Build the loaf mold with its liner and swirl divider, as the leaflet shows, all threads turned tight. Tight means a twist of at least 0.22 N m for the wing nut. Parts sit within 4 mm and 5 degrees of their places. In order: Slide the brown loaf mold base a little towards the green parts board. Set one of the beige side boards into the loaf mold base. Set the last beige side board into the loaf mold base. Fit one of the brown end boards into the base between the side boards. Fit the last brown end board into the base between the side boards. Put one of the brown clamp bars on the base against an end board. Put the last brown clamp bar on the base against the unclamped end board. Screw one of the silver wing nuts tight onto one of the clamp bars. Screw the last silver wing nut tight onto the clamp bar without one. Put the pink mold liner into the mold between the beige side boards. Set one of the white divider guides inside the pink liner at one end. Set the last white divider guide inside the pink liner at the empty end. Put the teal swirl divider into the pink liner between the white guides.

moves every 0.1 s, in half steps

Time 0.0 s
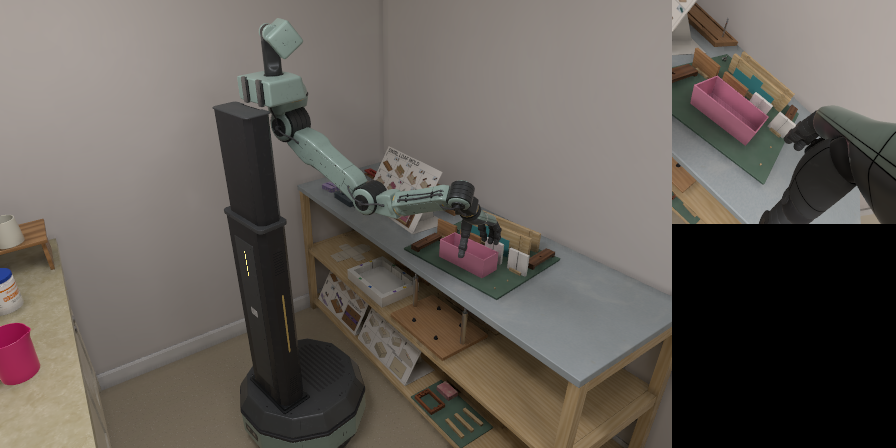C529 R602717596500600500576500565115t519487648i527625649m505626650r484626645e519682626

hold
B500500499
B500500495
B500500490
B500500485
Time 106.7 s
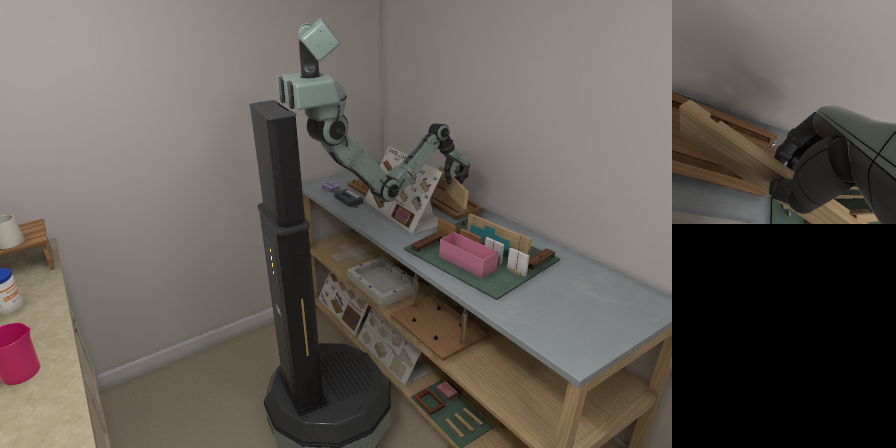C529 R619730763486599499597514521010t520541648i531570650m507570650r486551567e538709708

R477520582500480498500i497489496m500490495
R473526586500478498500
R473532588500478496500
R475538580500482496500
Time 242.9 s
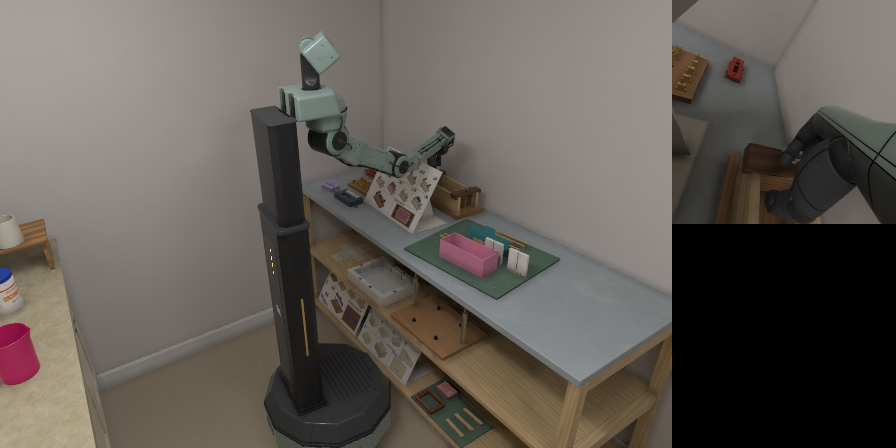C529 R605741817499600503494497600021t519526649i520581649m508552589r487548580e550693728

R495502536502482480500i499502501
R507502533502482480500i499504501
R518500528504480478500i499506501
R527500518506482478500i499506501
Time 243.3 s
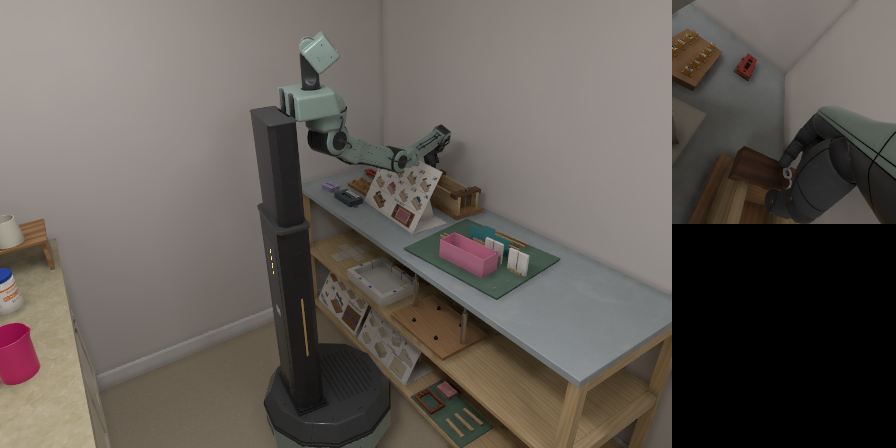C529 R607741824514599506478498598021t519527649i520581650m508552589r487548580e550689732

R534500507506482480500i498506501
R535500495505482482500i498504500
R531500487507482483500i499502500
R522502476507482487500
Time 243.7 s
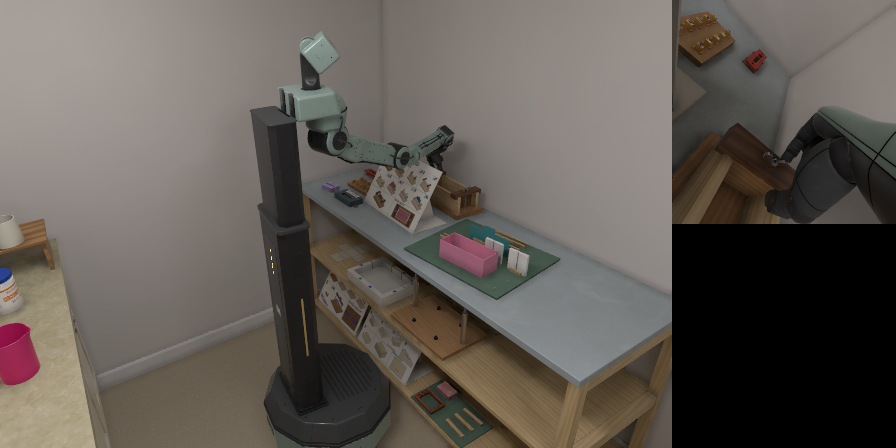C529 R614741825526596513464497593025t519527649i519589650m508552589r487548580e552686732

R517502469505482490500i500498499
R507500468502482494500i500496499
R496502470500482498500i500495499
R488500475500482500500i500494499
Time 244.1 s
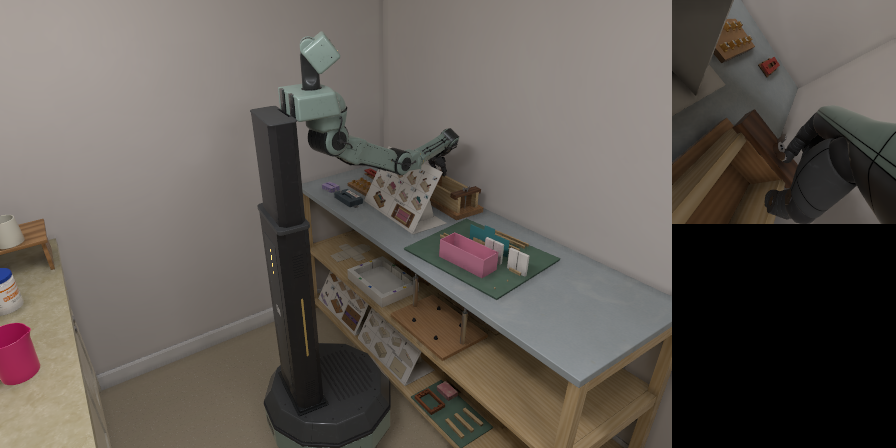C529 R616741819529594519451497587026t519527649i519591650m508552589r487548580e553690727

R480500480498482502500i500493499
R471502492498480502500i500493500
R468504501500480498500i500495500
R471506514504480494500
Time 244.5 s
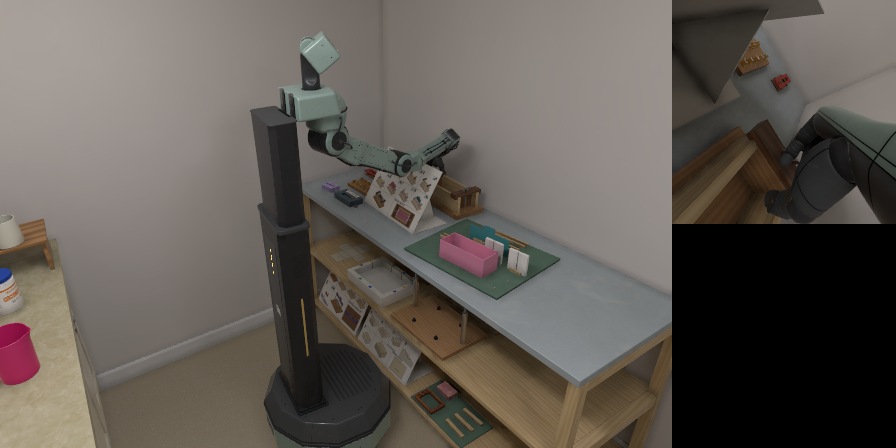C529 R611741816527593524439497580022t519526649i520582650m508552589r487548580e553692726

R476504524507482491500
R487502531511482489500i499503500
R497502532513480487500i499504501
R506500527513482487500i498506501
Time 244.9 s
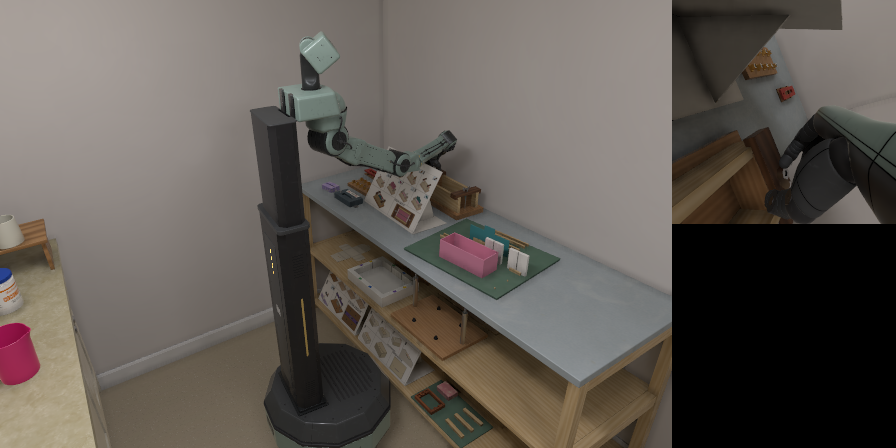C529 R608741823531589535428498569020t519527649i521579649m508552589r487548580e552691728

R510500521511484489500i498508501
R507502513506490495500i499506500
R498500506504496500500i499503500
R494500503
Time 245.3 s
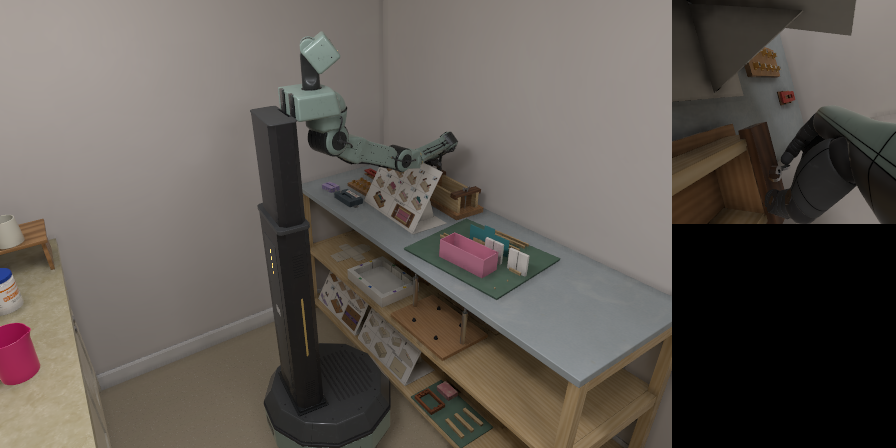C529 R609741826531585542422497563024t519527649i519587650m508552589r487548580e553687729

R492500503500500502500i500499500
Ri500498500
hold
R500500500
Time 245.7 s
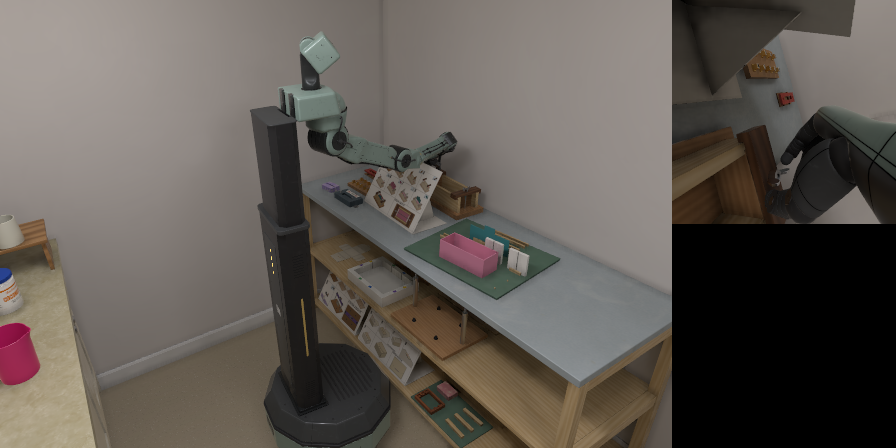C529 R608741827531585542422497563024t519527649i519586650m508552589r487548580e553687730

hold
Rt500501500i500498500
Rt500505500i501495500
Ri501495500
Rt500504500i501495500
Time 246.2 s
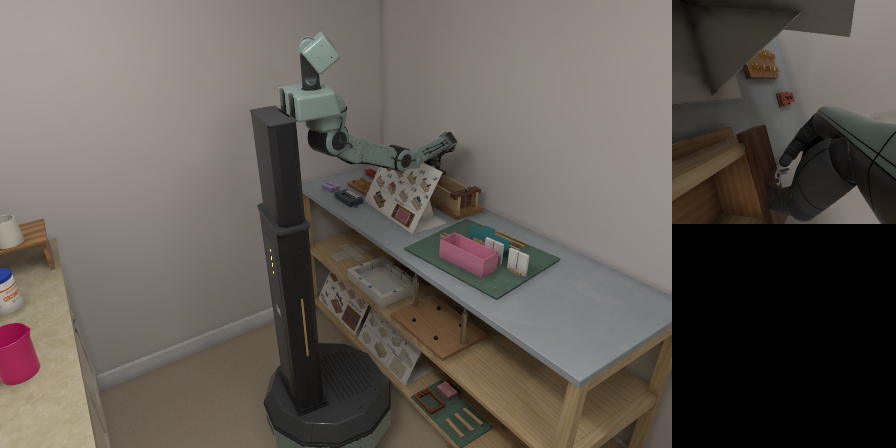C529 R608741827531585542422497563017t520531649i520582650m508552589r487548580e553687730

Rt500504500i500495500
Rt500504500i500495500
Rt500501500
Rt500503499i500497499r500500499
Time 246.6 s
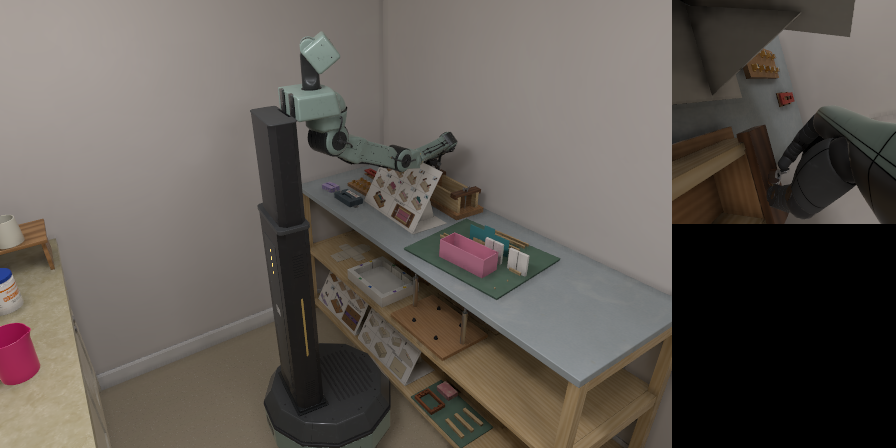C529 R608741827531585542422497563013t519533649i521577650m508552589r487548580e553687729

Rt501507498i501493498m500500496r500500497
Rt501506498i501495498r500500496
Rt501506499i501496499m500500496r500500496
R498498502496510504500m500500496r500500496
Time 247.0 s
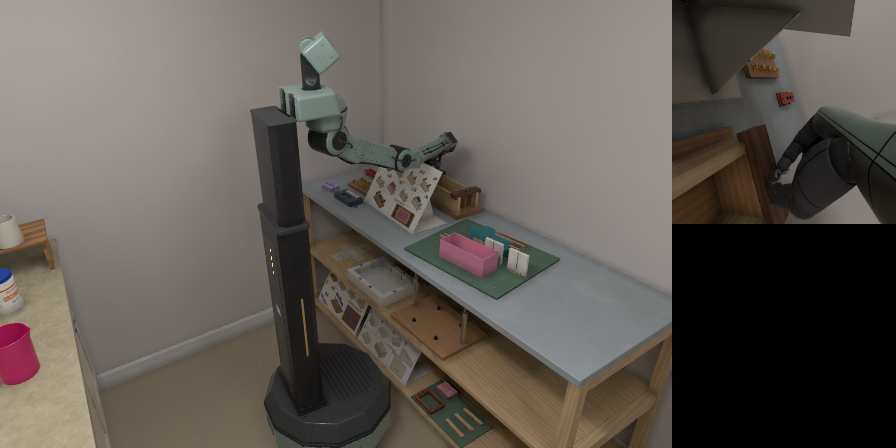C529 R608741827531586542423496564008t520537648i521574649m508552585r487548575e553687730

R498498502493522507500m500500496r500500497
R498498504491528509500i500496499m500500496r500501497
R498498504489530511500t501505499i501494499m500500496r500501497
R500498504489530513500t501507498i501493498m500500496r500501497
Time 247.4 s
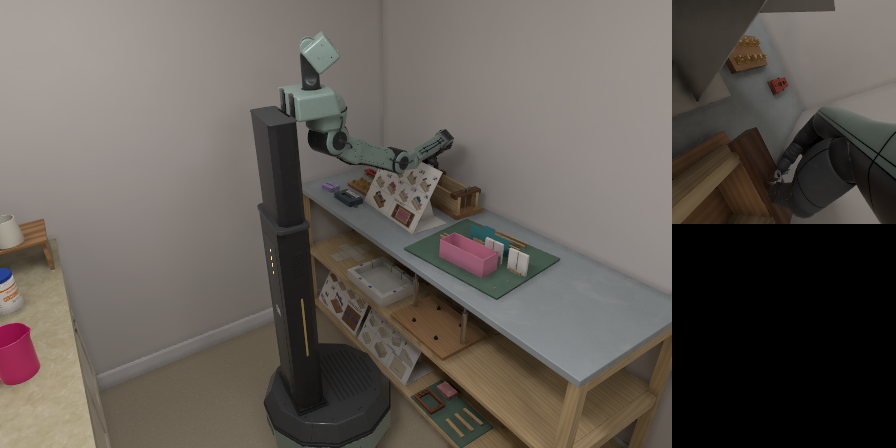C529 R608741827531591529438496579006t519537648i522572649m508553579r487549571e551690730

R502498504489532515500t501508498i501493498m500500497r500501497
R502496504489532515500m500501497
R502496502491532515500t502508498i501493498r500501498
R502498502493532515500t502506499i501494499r500502499
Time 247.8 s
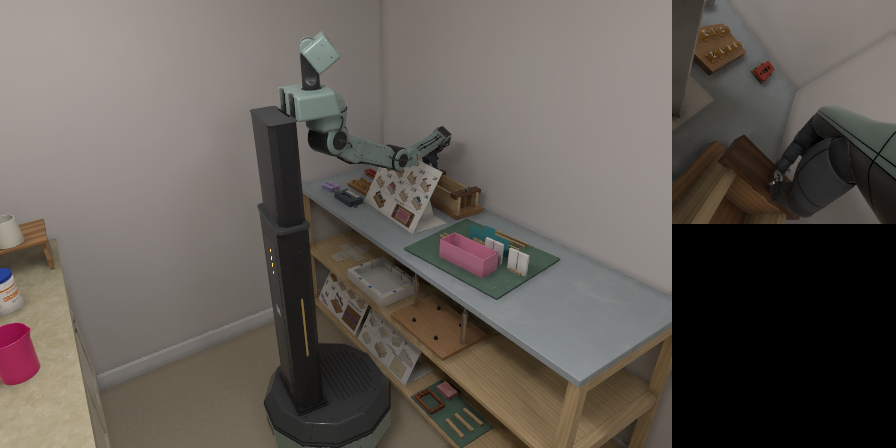C529 R608741827524596515460496591004t519539647i522571649m509554576r487550568e550688732

R502498502495532516500t502505499i500495499
R502498502495532516500t502503500i500497500
R502498500495532516500t503501500i500499500m500500501
R502498500497532514500t503500500i500501500m500500503r500499502
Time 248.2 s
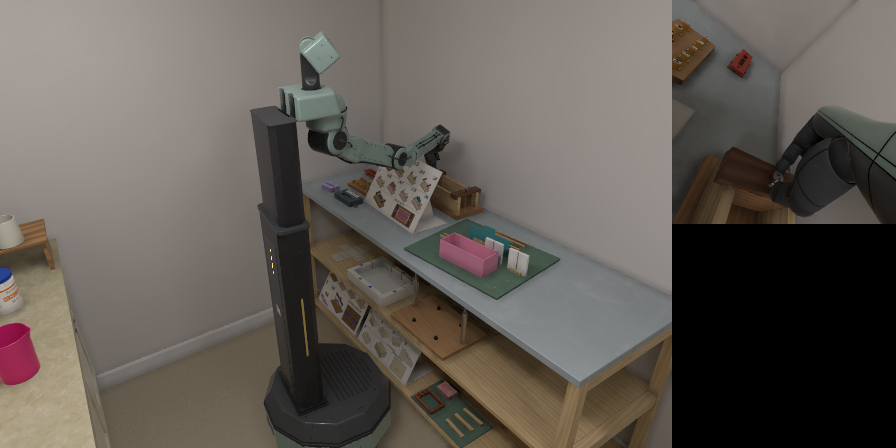C529 R608741828515599506483496599005t518538648i522572650m509554576r487552568e549687734

R504500500499532514500t502502500i500499500m500499504r500498503
R504500500499532516500t502502500i500499500m500499505r500498504
R502500500499532514500t502501500i499502500m500499505r500499504
R502500500501534512500t502500500i499503500m499500504r500499504
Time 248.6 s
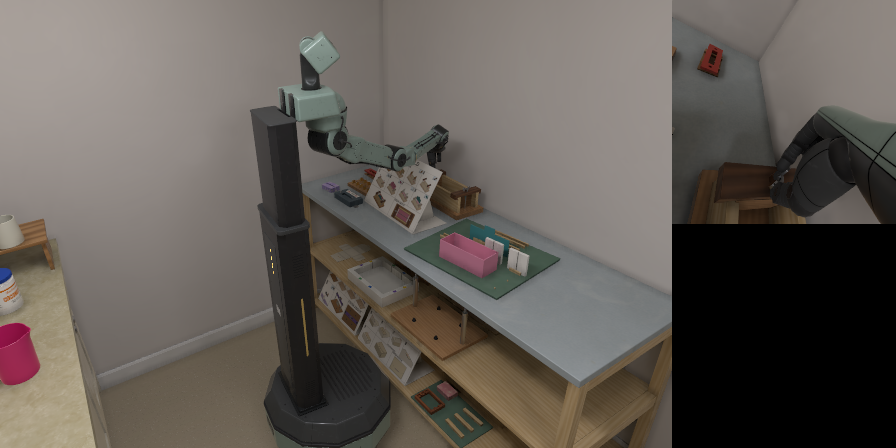C529 R608741828505600504508496600006t516537648i522572649m509552583r487549573e549688734

R502500500501534510500m499500503r500499504
R502500498501534508500m500500503
R502500498501536506500r500500502
R502500500502536504500m500500502
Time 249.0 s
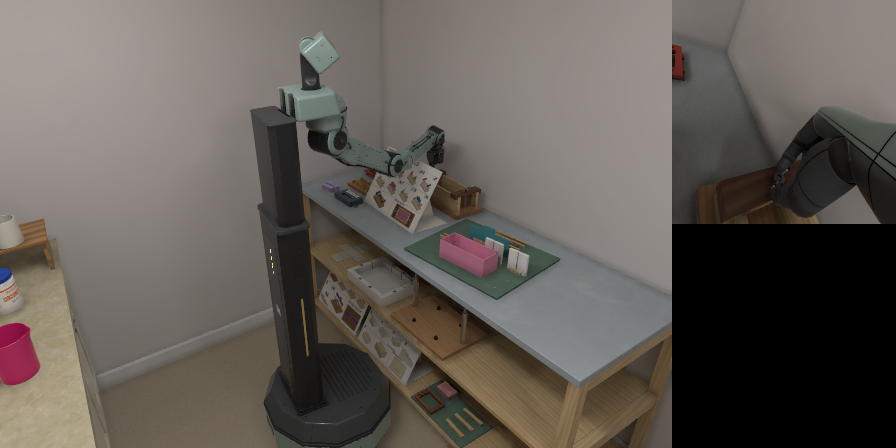C529 R608741828499600505535496594007t515537648i522573649m508552586r487549576e545694732

R502500500502536504500r500500501
R502500498500536502500m500500501r500500501
R502500498500536500500
R502500498500538500500m500500501r500500501
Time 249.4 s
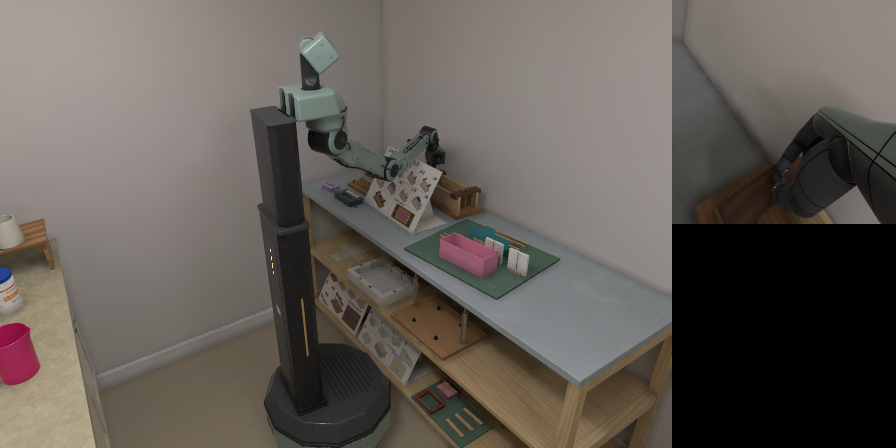C529 R608741828499600506559496581007t514537648i522573649m508552587r487549577e541699732

R502500498500538500500
R502500498498534500500
R502500498498530500500t507501501
R502500498498524498500
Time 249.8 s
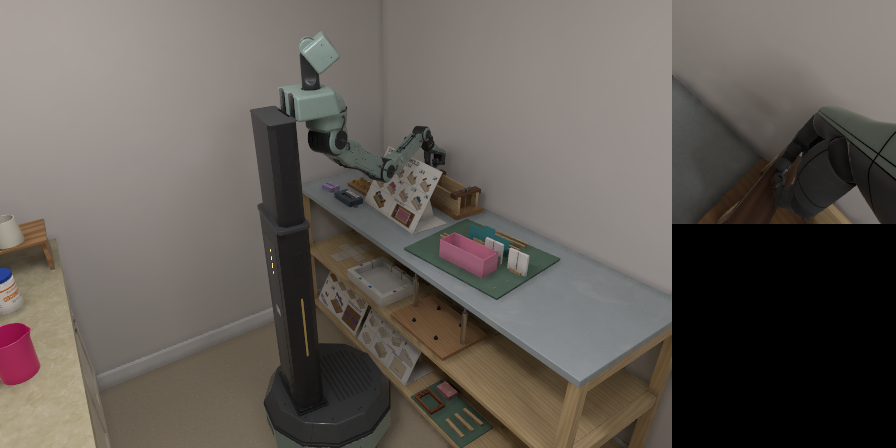C529 R608741828500600506576496565008t512536648i522573649m508552587r487549578e537701734

R500500498500514498500i499502501
R502502496500508500500
R502502496
hold
hold
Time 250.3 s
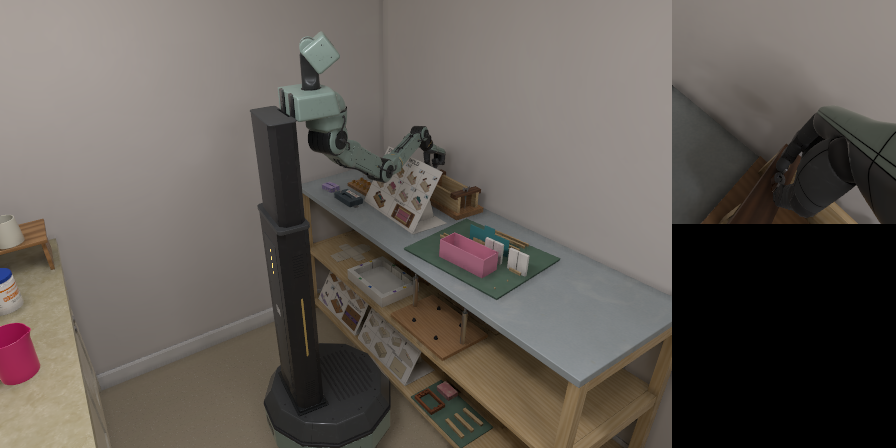C529 R608741828501600506579495562007t511536648i523573650m508552587r487549578e536701735

R502502496498486500500
R502502496498472500500t508501500
R504502496500468500500t507500500i498503500m500500501r500500501
R504502498500468502500t505499500i498504500m500500502
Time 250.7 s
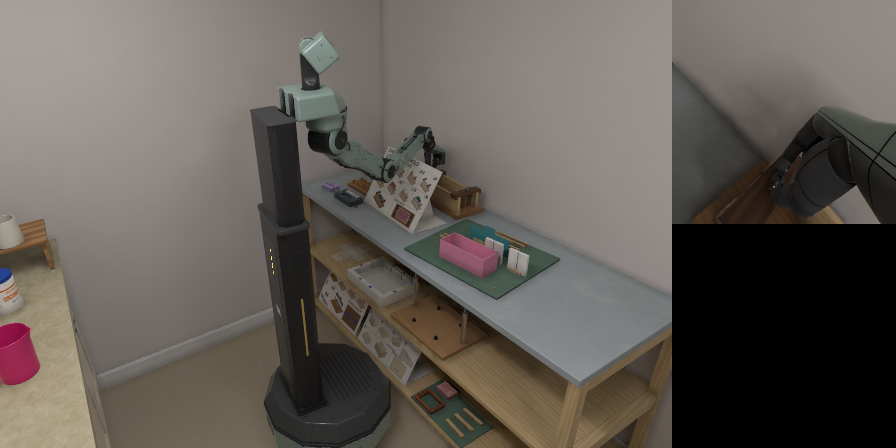C529 R609741828500600506567495574007t515536648i522573650m508552588r487549578e538701733

R502500498500480502500t504498500r500500502
Ri499504500
R500500498500498500500t503499500i499504500
hold
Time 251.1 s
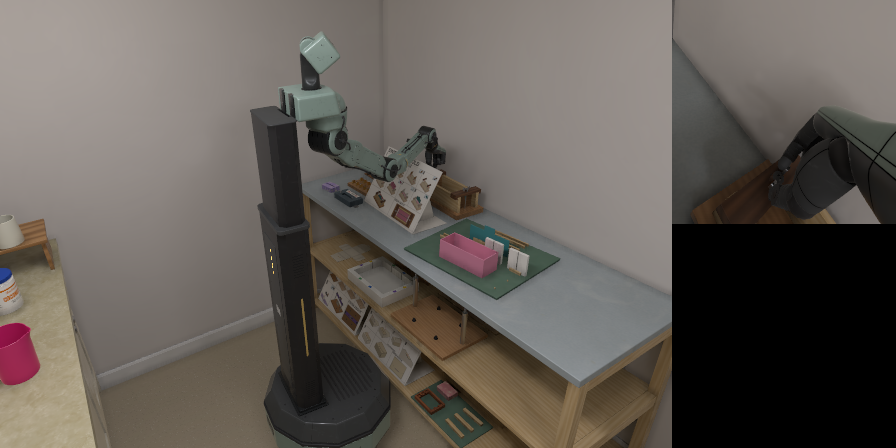C529 R609741827499600505560496580011t518535648i521577650m508552589r487549580e540699733

R500500500t503499501i499503501
Rt502501500i499501500
R500490500t501506499i500495499m500500499r500500498e500490500
R500474500t501511498i501490498m500500496r500500496e500474500
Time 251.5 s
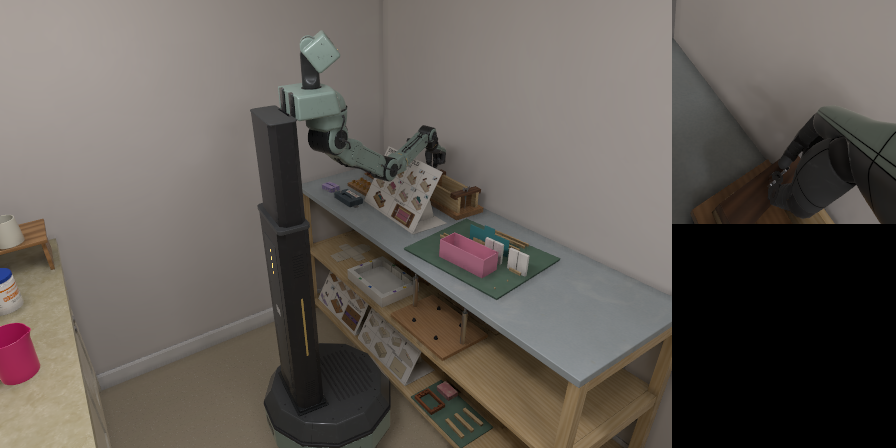C529 R609740827499600505560496580010t518536648i521577650m508552589r487549579e540699733

R500456500i501491498e500462500
R500446498t502505499i501495499m500500496r500500496e500458500
R498452498t500492502i499507502m500500503r500500503e500460500
R500460500t500491502m500500503e500462500
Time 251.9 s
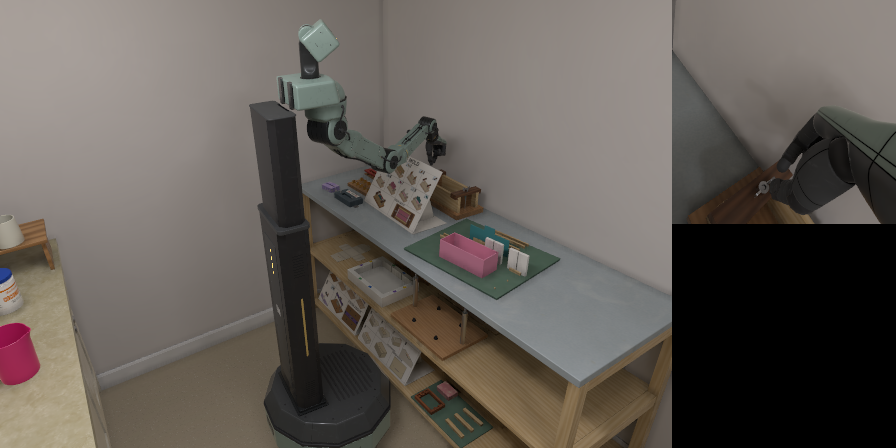C529 R609729827499600506560496580005t519539648i521574650m508552587r487548577e540690733

R500472502i499506501e498464500
Rm500500502e498474498
R498498500
hold
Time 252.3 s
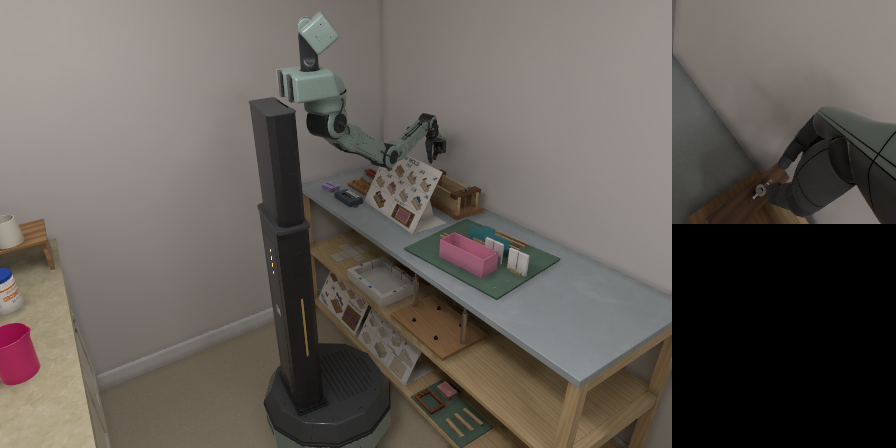C529 R609726827499600505560496580011t520535649i521578650m508552590r487549579e540684733

hold
hold
R506482480500506500500t500499500i500501500
R512468455498512498500t500497500i499503500
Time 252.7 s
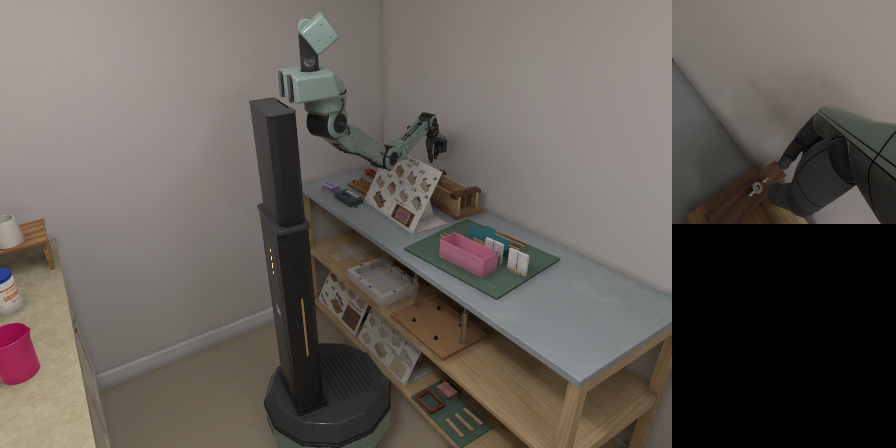C529 R610724825500600505562496578011t520535649i521578650m508552590r487549580e540686732

R520472423496522498500
R526482398496530498500
R530492384494534496500i500501500
R532498380492536495500
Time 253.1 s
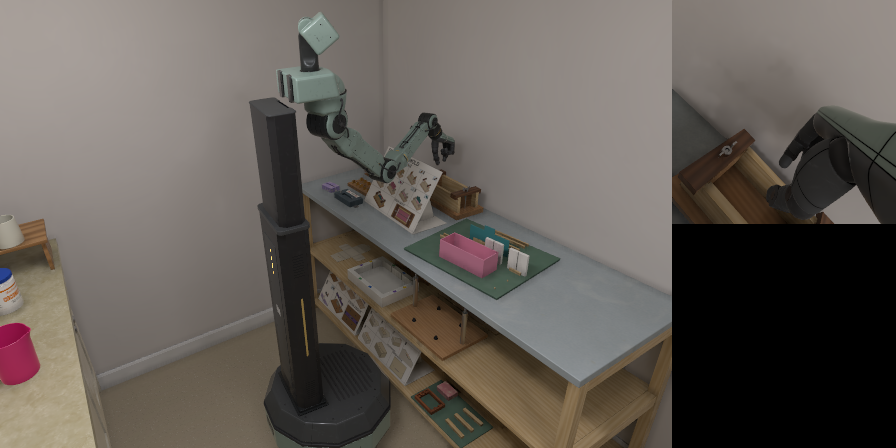C529 R615720802504600502578495562015t519532649i520580650m508552590r487549580e537696723

R532502380492536497500
R532504380492536499500
R530504382492534499500
R525506386492534499500
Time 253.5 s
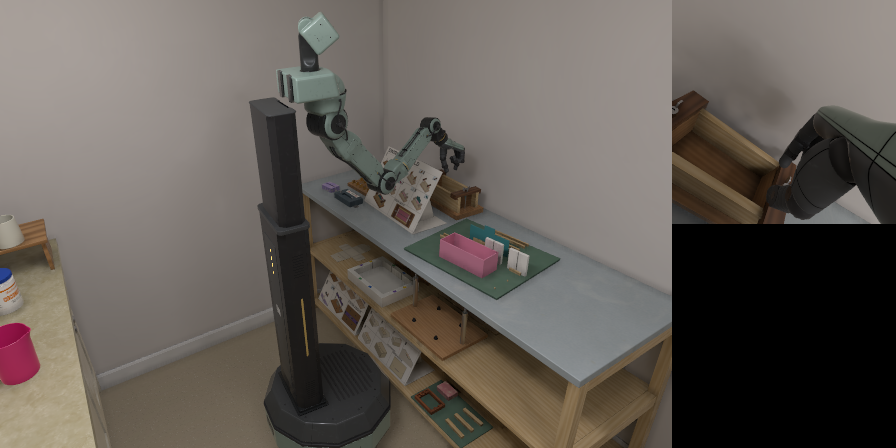C529 R622721776505600497592496540015t519532649i520581650m508552590r487549580e535704713

R521506395492532499500
R516506407494528498500
R513506415494526498500
R510508423494524500500
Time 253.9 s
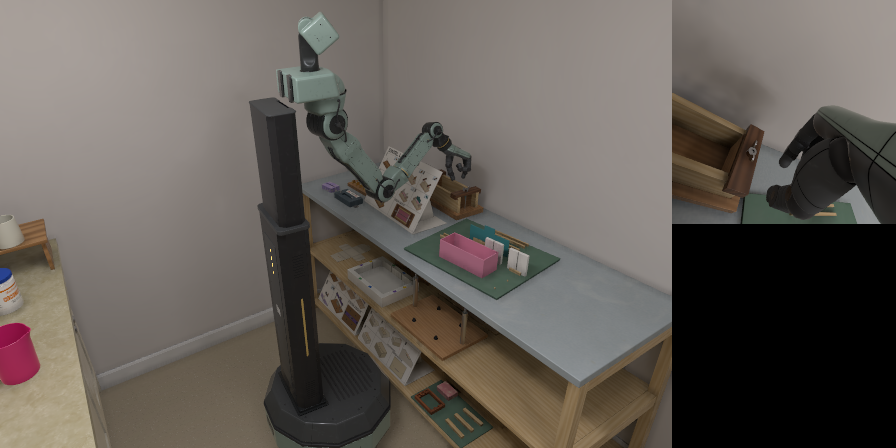C529 R625722755506600493598496520015t519532649i520581650m508552590r487549580e533709705

R510506433494520500500
R507508440494518500500
R505506444496518500500
R502506446496516500500
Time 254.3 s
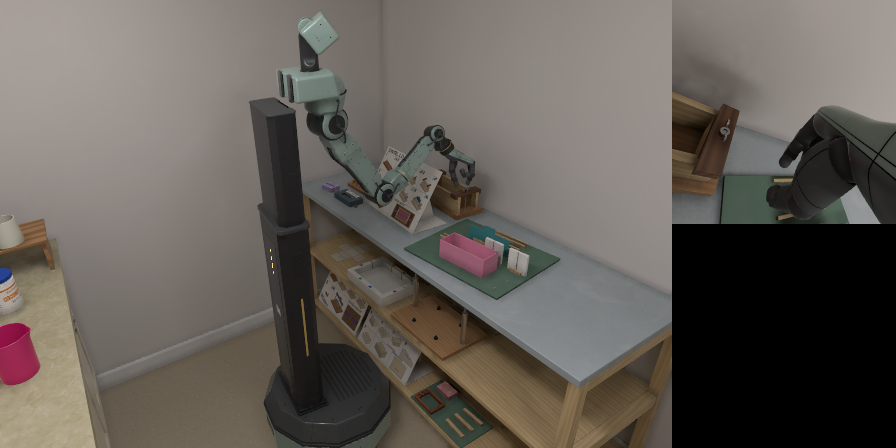C529 R626724742505599490600496506015t519532649i520581650m508552590r487549580e532712701

R503508442496516500500
R503508440496518500500
R504510432496520500500
R502514422496522500500
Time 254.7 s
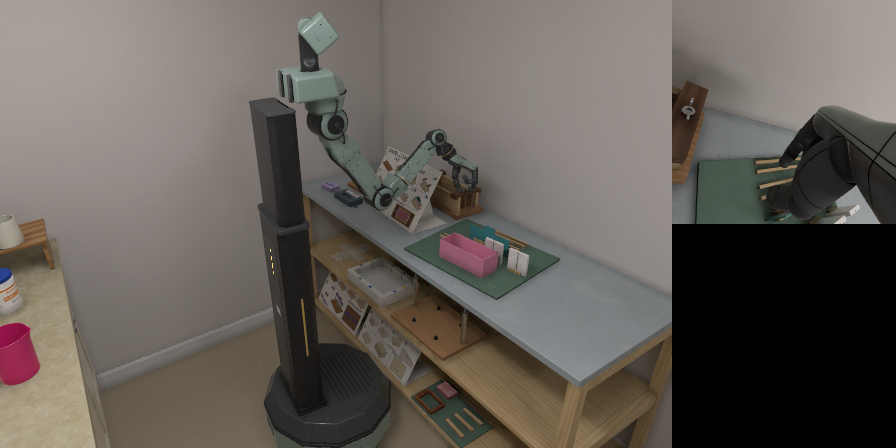C529 R626726727504599487600495492015t519532649i520581650m508552590r487549580e531714696

R501518414496524498500
R500520408494526498500
R498520407494526498500
R495522411494524498500
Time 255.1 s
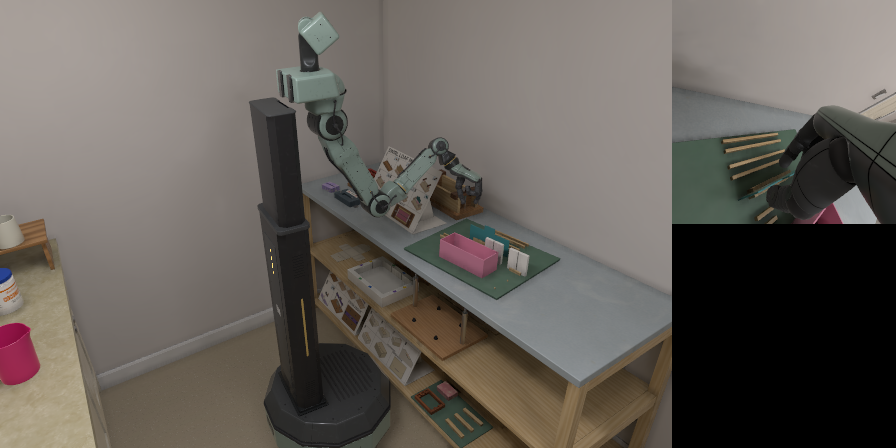C529 R626730707503599483596493473015t519532649i520581650m508552590r487549580e527718689

R495522413494524498500
R493520411494526500500
R488520403494532502500
R483520392494538503500
